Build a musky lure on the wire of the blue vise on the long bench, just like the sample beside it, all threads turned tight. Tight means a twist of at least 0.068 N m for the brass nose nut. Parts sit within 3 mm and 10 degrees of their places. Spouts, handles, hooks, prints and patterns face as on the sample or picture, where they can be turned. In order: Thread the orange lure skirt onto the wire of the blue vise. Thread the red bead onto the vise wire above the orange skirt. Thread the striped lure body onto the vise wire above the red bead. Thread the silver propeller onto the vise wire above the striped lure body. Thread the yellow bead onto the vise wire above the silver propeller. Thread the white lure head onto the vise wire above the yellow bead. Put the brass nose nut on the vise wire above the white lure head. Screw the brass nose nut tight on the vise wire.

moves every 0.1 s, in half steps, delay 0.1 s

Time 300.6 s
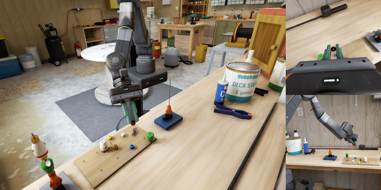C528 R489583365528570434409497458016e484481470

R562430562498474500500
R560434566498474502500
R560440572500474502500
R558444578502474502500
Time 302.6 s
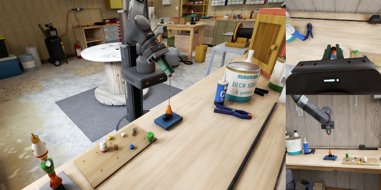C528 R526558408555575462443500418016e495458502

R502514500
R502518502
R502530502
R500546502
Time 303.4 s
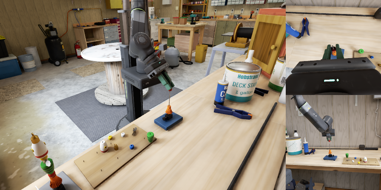C528 R527576407555575462443500418016e495464491

R500576502
R502556502
R502538502
R500526502500500500520
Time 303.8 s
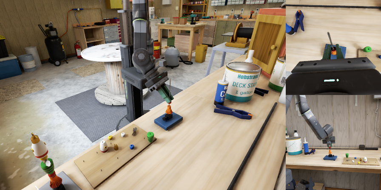C528 R527592407555575462443500418016e496472479

R500516502
hold
hold
hold
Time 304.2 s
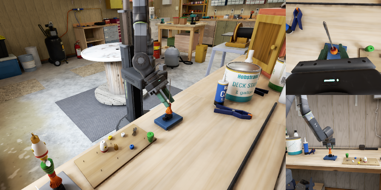C528 R527594407555575462443500418036e496474477

hold
R486488512
R468478518498500500508
R448472500498504500500
R438480470498510500500
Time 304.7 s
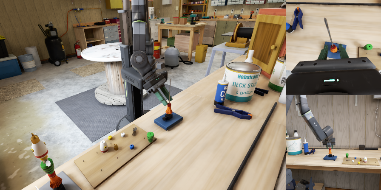C528 R522592409555574461443500418036e492471480

R442494434498514502500
R456508410496516502500
R464516398496518500500
R464522398496518500500
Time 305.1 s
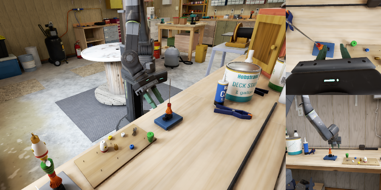C528 R512591397551574456436498423044e488475476

R466534408498518500500
R472542422502518500500
R482544450504514498500
R490536476502508498500
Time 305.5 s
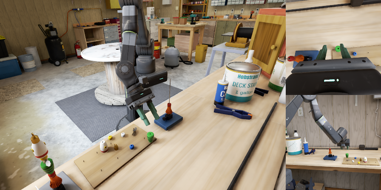C528 R504599375544574449426499433044e485488463

R496520496502504500500
R500504500
hold
hold
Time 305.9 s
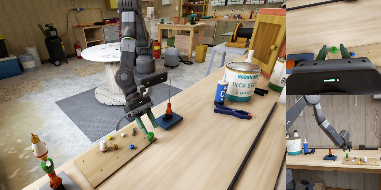C528 R503603374543575449424500435044e485490462

R502516504
R502532504
R502538502
R500528502
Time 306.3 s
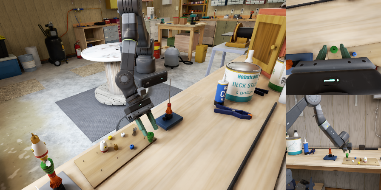C528 R503607374543575450424500435044e485493460

R500516502
hold
hold
R500498504498500500478
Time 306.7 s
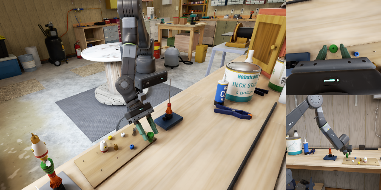C528 R503611374543575449424500435044e485495458

hold
R500498502500500500500
hold
hold
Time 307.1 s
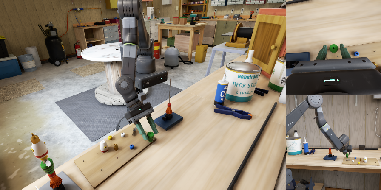C528 R503611374543574449424500435030e485495458

hold
hold
hold
R502476502
R502450504
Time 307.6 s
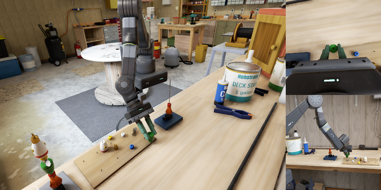C528 R503610374543574449424500435027e485494458

R504420510496502500500
R510402518
R518394528496502500500
R522394536496502500500
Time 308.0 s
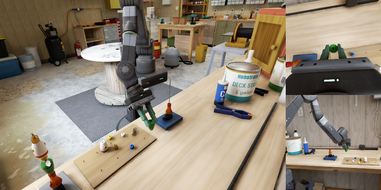C528 R505591377542573447423498436027e487481469

R526398544496504500500
R528400550
R528406556498502500500
R530410562498502500500
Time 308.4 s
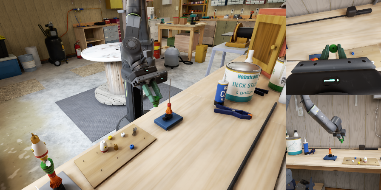C528 R511570387541572444421497438027e492467487

R532418572498504500500
R532428582500504500500
R530446588504504498500
R530462588506504498500
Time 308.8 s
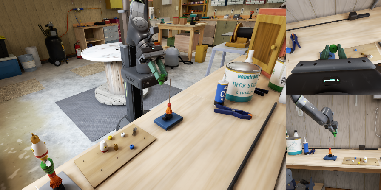C528 R517555403539572443419497441027e496456507

R524482574508504500500
R516496552508502500500
R506502526
hold
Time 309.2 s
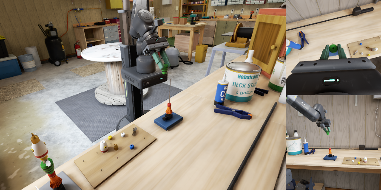C528 R521553414539574445418500442027e498453517

R500500502
hold
R502500498
R512500486
R520502474
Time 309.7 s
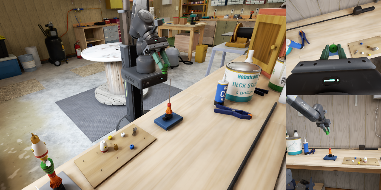C528 R521553414539574446418500442027e498453517

R524504470
R522506474
R516508484
R508512492
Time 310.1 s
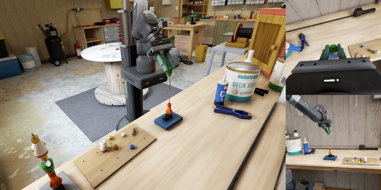C528 R525554408539575446418500442027e499455512

R502514498
R500518502
R502530502
R502546502
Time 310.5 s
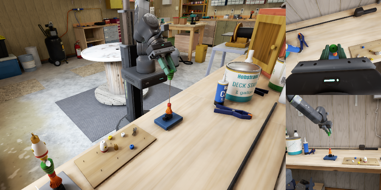C528 R526558407539574446418500442027e499456507

R502562500
R500576502
R500584502
R500584502
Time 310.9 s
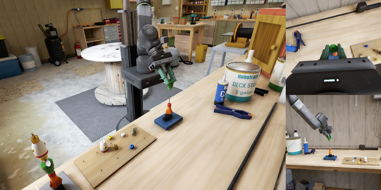C528 R526572407539574446419500442027e502461496

R500564502
R500542504
R500524504
R500516502500500500519
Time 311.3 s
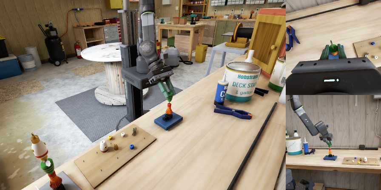C528 R526585407539575446418500442027e505466488

R500508502
hold
R500500502
hold
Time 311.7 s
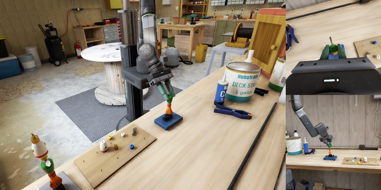C528 R526587407539574446418500442027e505466487

hold
hold
hold
R490486516
R476478532500502500481
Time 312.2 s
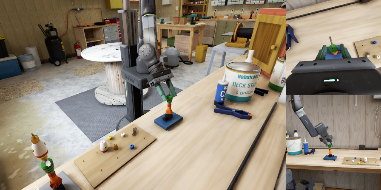C528 R526586408539575446418500442046e505466488

R460486536508510502500
R450504528516518506500
R448524512520526508500
R452534496520530510500
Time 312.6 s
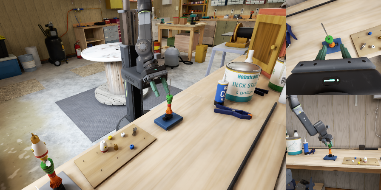C528 R516586413530581449412503453029e500463492

R454538482516534510500
R450536476512536510500
R450534474508536512500
R448530470502536512500
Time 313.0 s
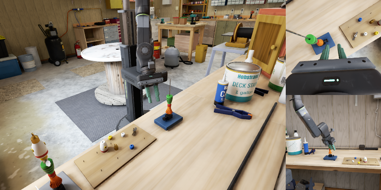C528 R505594408511587452403499476027e498467485

R448524466498536510500e490524466
R450522462494536510500e480526466
R450520460488536508500e476526466
R454516460484534506500
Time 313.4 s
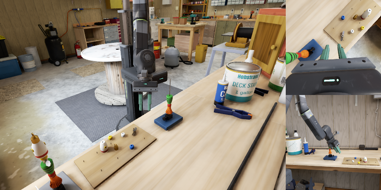C528 R494600400491585448400492503027e495473478

R458516460480532504500
R464518458478530502500
R468522460476528498500
R476524464474526496500
